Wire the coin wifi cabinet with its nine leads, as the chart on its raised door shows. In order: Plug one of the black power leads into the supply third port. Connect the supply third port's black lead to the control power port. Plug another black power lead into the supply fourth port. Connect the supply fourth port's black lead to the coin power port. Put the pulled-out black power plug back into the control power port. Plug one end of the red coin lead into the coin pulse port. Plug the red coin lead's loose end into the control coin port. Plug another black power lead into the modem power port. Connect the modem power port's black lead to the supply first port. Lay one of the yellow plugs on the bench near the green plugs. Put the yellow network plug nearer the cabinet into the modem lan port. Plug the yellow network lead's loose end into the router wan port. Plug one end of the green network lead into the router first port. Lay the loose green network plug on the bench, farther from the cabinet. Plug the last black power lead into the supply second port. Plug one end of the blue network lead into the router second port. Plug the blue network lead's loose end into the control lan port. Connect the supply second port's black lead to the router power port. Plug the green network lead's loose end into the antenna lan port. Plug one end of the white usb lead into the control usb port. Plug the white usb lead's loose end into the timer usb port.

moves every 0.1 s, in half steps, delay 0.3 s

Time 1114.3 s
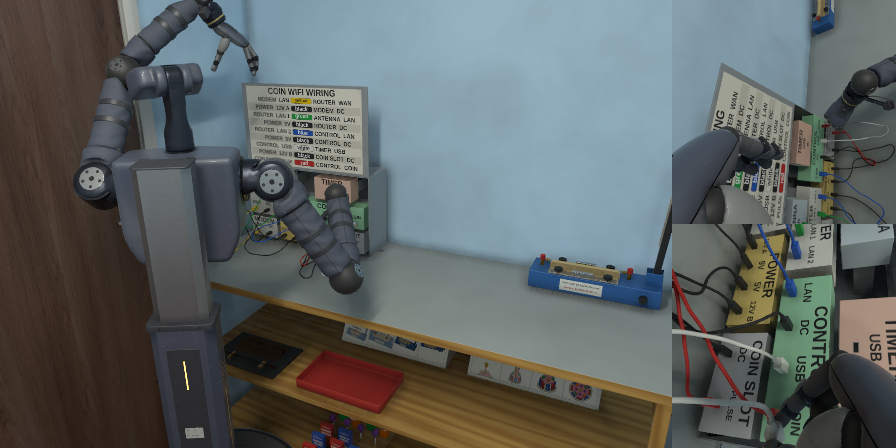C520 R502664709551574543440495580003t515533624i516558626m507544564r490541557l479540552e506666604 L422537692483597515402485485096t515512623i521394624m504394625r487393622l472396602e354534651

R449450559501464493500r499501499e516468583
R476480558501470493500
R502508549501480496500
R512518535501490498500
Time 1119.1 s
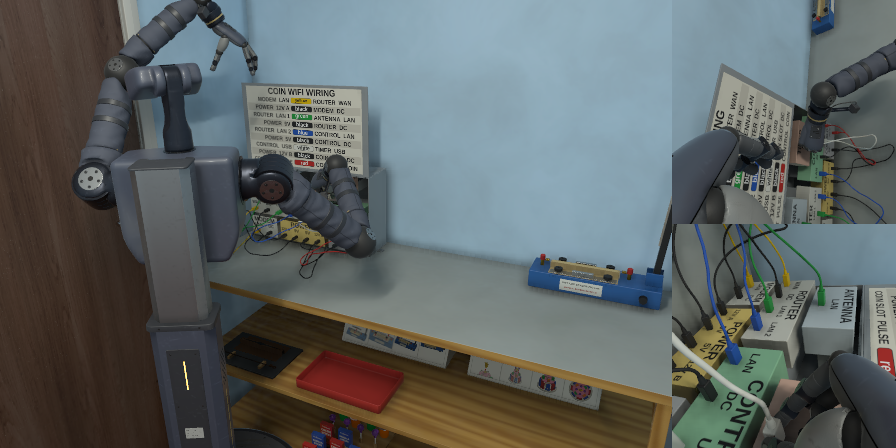C520 R490651733534571562412500548002t517534624i516558626m507545563r490543556l478542551e513655629 L422537691483597515402486485096t515512623i521394624m504394625r487393622l472396602e354533651

hold
hold
hold
hold
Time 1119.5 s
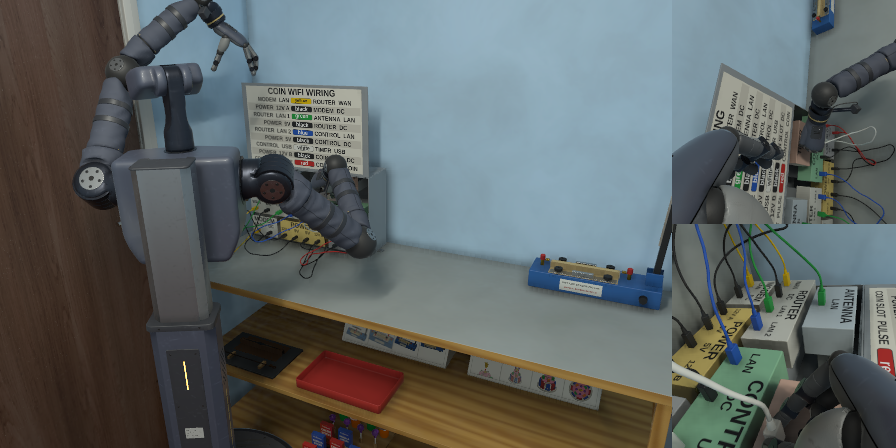C520 R489651733535571562413500549002t516534624i516558626m507545563r490543556l478542551e513655628 L422537692483597515402485485096t515512623i521394624m504394625r487393622l472396602e354533652

hold
Rt502530486i506469484
Rt501514495i503485494
Rt500499500i500501500
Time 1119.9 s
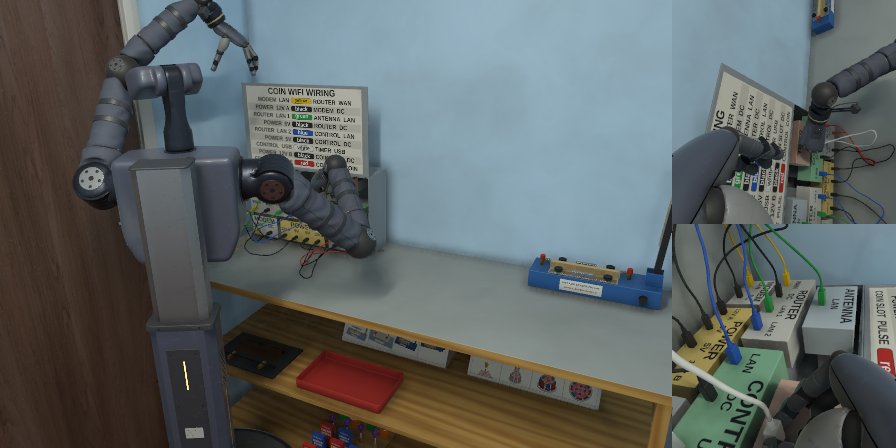C520 R489651733535571562413500549002t516534624i516558626m507545563r490543556l478542551e513655628 L422537692483597515402485485096t515512623i521394624m504394625r487393622l472396602e354533651

Rt500499500i499502500
Rt500498500i499503500
Rt500497500i499503500
Rt500491500i500509500m500500502r500499502l500499501
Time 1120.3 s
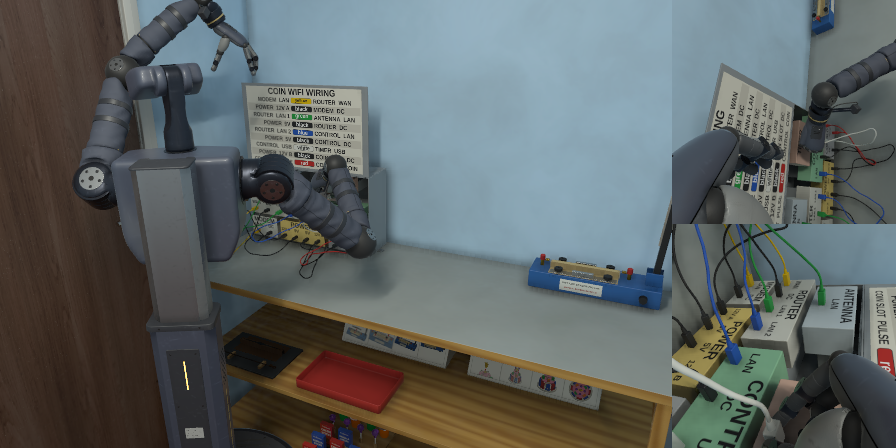C520 R489651733535571562413500549005t516532624i516560626m507545563r490543556l478542551e513655628 L422537692483597515402485485096t515512623i521394624m504394625r487393622l472396602e354533651

Rt499487500i499514499m500499507r500498506l501498504
Rm500500506r500499504l501497504
Ri500506500m500500506r500497504l501499504
Rt500498500m500500505r500498504l500500503
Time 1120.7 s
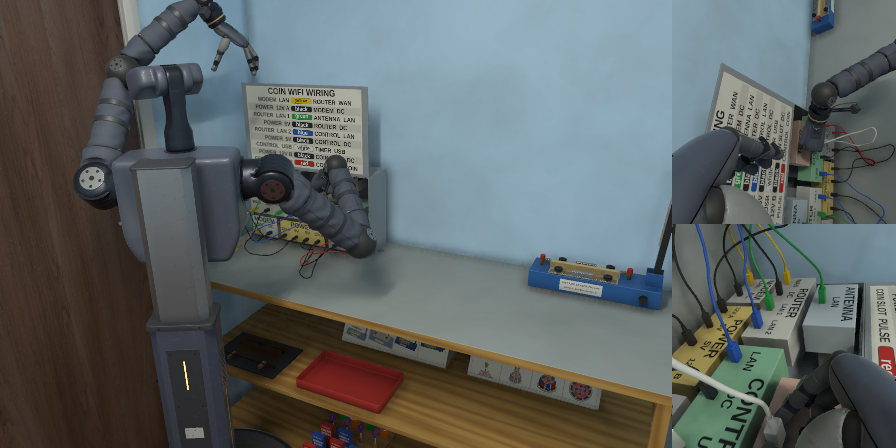C520 R490651733535571562413500549014t516526624i515567626m507545564r490543557l477542552e513655628 L422537692483597515402485485096t515512623i521394624m504394625r487393622l472396602e354533651

Rm500499505l500500503
hold
R498496496r500500502
R495492490l501500501
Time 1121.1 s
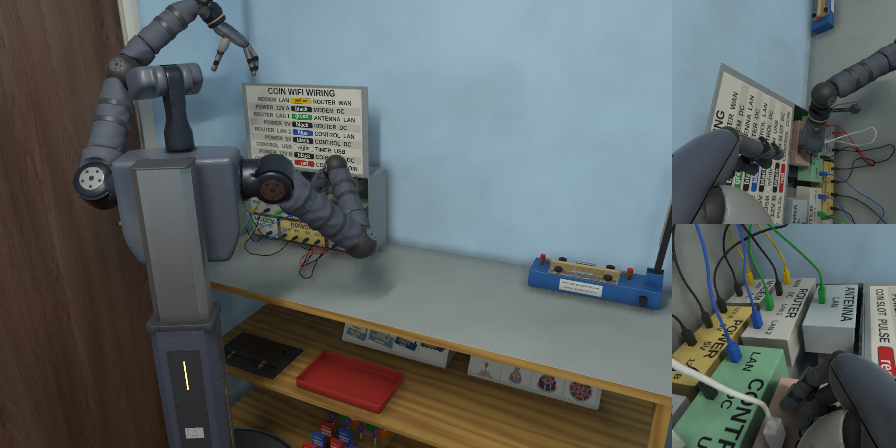C520 R490651733535571562413500549027t515518624i515575626m507544572r490539563l478540557e513655628 L422537692483597515402485485096t515512623i521394624m504394625r487393622l472396602e354533651

R487478478e500502497
R479462463r500501501l501500501
R469446447
R463434433
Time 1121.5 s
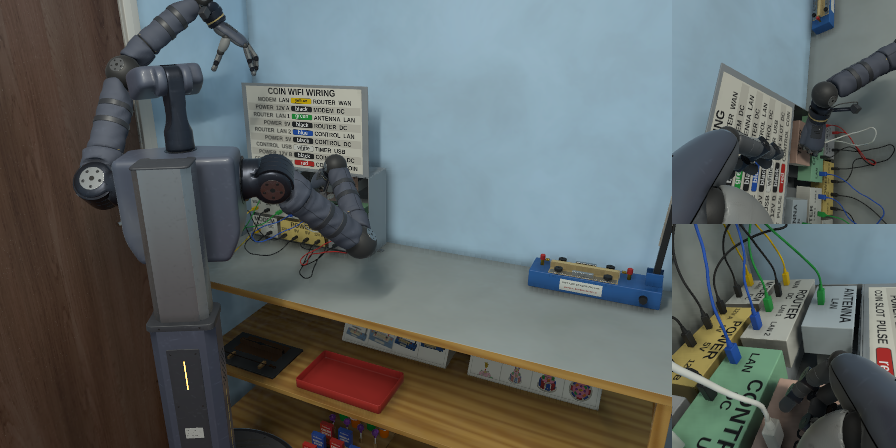C520 R489650732535571562413500549026t515518624i515575626m507543574r490539565l478539559e513655628 L422537692483597515402485485096t515512623i521394624m504394625r487393622l472396602e354533651

R460426428
R460426428
R466436439
R474452454e506482524
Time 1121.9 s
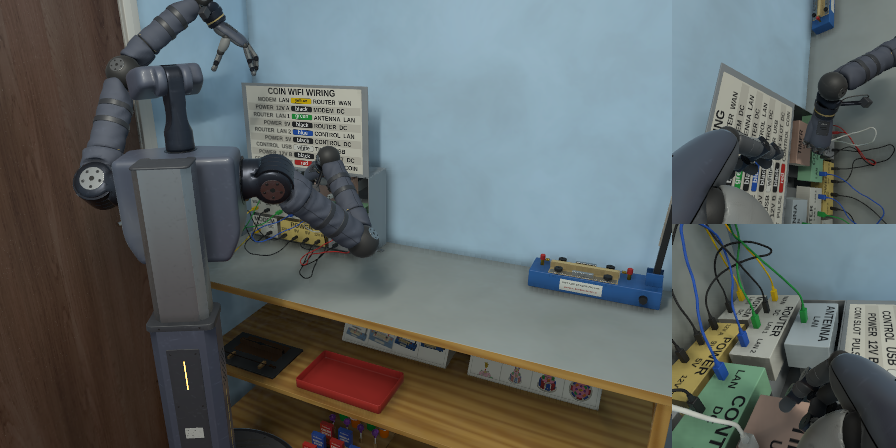C520 R482638719535570562413500549026t515518624i515575626m507543574r490540566l479540559e516652628 L422537692483597515402485485096t515512623i521394624m504394625r487393622l472396602e354534651

R484468470
R490482484
R495492493
hold
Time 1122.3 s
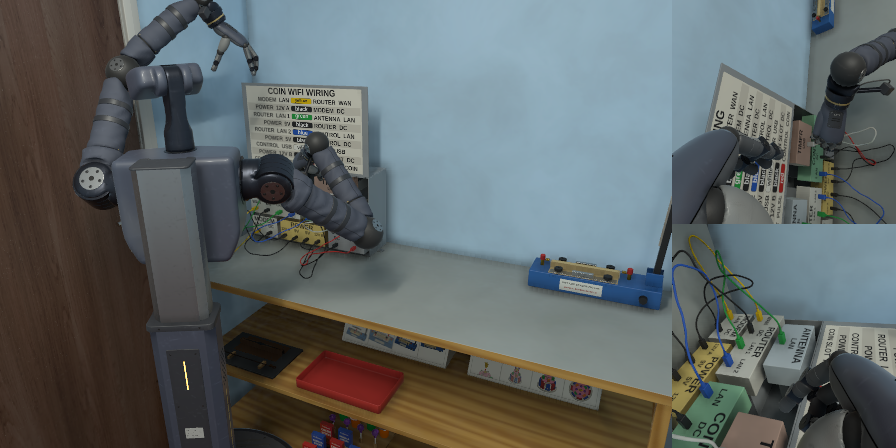C520 R476626707535570562413500549026t515518624i515575626m507543574r490540566l479540559e518648632 L422537692483597515402485485096t515512623i521394624m504394625r487393622l472396602e354534651

hold
hold
hold
hold
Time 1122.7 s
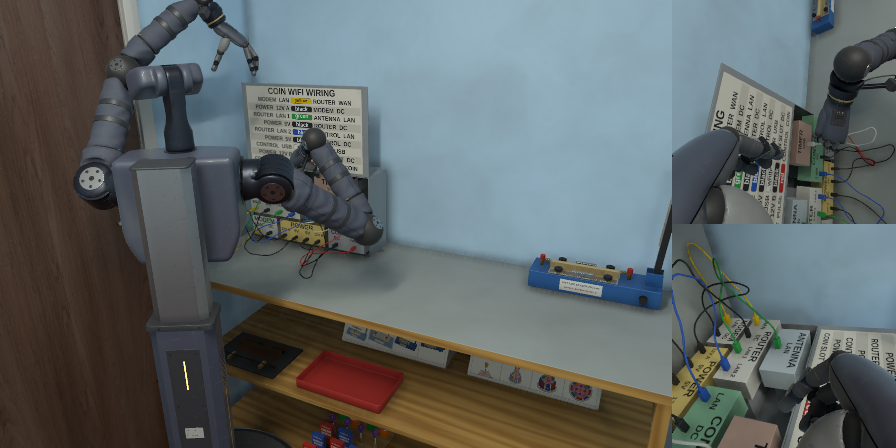C520 R475624706535570562413500549026t515518624i515575626m507543574r490540566l479540559e518647633 L422537692483597515402485485096t515512623i521394624m504394625r487393622l472396602e354534651

hold
hold
hold
hold
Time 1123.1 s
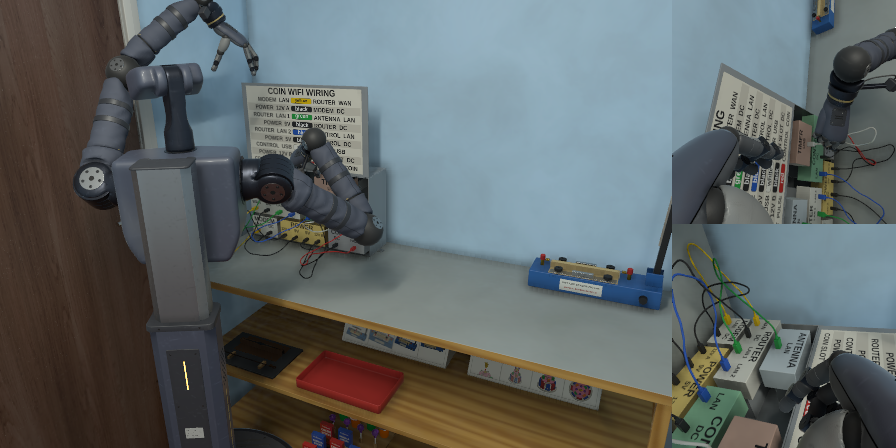C520 R475624706535571562413500549026t515518624i515575626m507543574r490540566l479540559e518647633 L422537692483597515402485485096t515512623i521394624m504394625r487393622l472396602e354534651

hold
hold
hold
hold
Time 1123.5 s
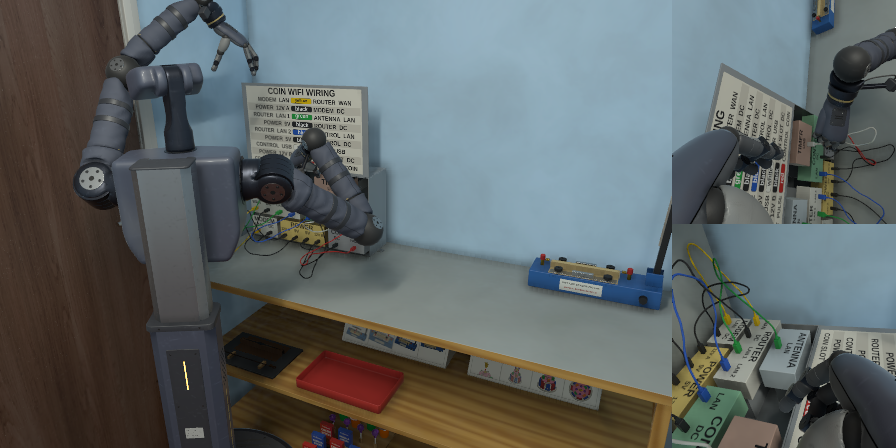C520 R475624706535571562413500549026t515518624i515575626m507543574r490540566l479540559e518647633 L422537692483597515402485485096t515512623i521394624m504394625r487393622l472396602e354534651

done
